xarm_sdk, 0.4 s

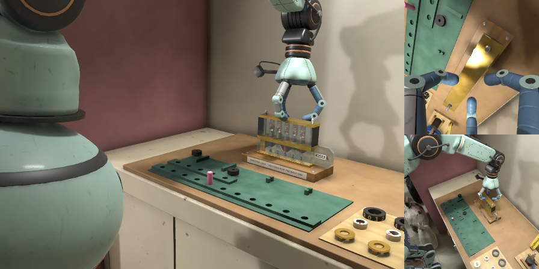R 570 -27 114, -20 -9 -98, 98 -2 -20, 46, tips 0 -32 132, 27 15 132, -27 15 133. Base. Camera -265 -565 341, 68 68 -26, 71 -70 1
arm.set_servo_cartesian([569.9, -26.6, 113.9, -168.4, 5.4, 90.1])
arm.set_gripper_position(277)
arm.move_thumb(0.0, -31.6, 132.5)
arm.move_index(26.8, 15.4, 132.5)
arm.move_middle(-26.9, 15.5, 132.7)
base.move(0.0, 0.0, 0.0)

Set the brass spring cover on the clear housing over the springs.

arm.set_servo_cartesian([556.8, -18.3, 143.1, -168.9, 5.0, 93.6])
arm.set_gripper_position(237)
arm.move_thumb(0.0, -29.1, 131.6)
arm.move_index(22.3, 12.7, 131.5)
arm.move_middle(-22.4, 12.5, 131.7)
base.move(-0.1, 0.0, 0.0)
